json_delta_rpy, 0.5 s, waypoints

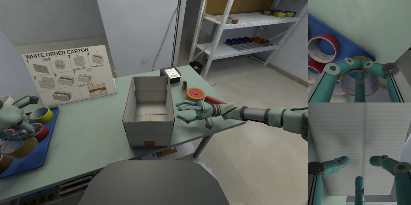R 486 -121 103, 1 100 0, 50 -1 87, 44, tips 0 -30 147, 26 15 146, -26 15 147. L 341 479 131, 0 0 -100, -13 -99 0, 0, tips 0 7 144, 6 -2 145, -9 -4 146. Base. Head 0 46. Camera 105 1 551, 69 0 -72, 0 -100 0

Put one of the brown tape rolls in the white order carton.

{"right": {"position": {"x": 0.6, "y": -0.3, "z": -0.5}, "thumb": {"thumb_x": 0.0, "thumb_y": -0.2, "thumb_z": 0.1}, "index": {"index_x": -0.2, "index_y": -0.1, "index_z": -0.1}, "middle": {"middle_x": 0.4, "middle_y": -0.1, "middle_z": -0.1}}, "left": {"position": {"x": 29.7, "y": -128.2, "z": 96.2}, "rotation": {"roll": 0.0, "pitch": 0.3, "yaw": 18.5}, "grip": 0.08, "thumb": {"thumb_x": 0.0, "thumb_y": -13.8, "thumb_z": -8.7}, "index": {"index_x": -22.0, "index_y": 9.0, "index_z": -16.0}, "middle": {"middle_x": 25.0, "middle_y": 13.0, "middle_z": -19.0}}, "base": {"forward": 0.1, "left": 0.0, "turn_left": 0.0}, "head": {"pan": 0.1, "tilt": 0.0}}
